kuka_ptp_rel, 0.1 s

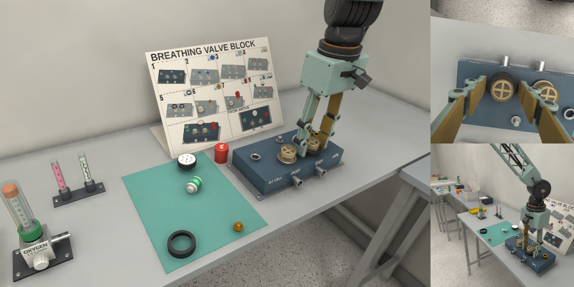R joints 29 45 91 0 43 151, 776 -410 81, 0 0 -100, -1 100 0, 68. Torso joints 145. Base. Camera 367 147 512, 70 -43 -57, -50 -86 4

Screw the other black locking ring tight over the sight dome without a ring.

PTP_REL {A1 0.00, A2 -0.43, A3 -0.13, A4 0.00, A5 0.54, A6 0.26}
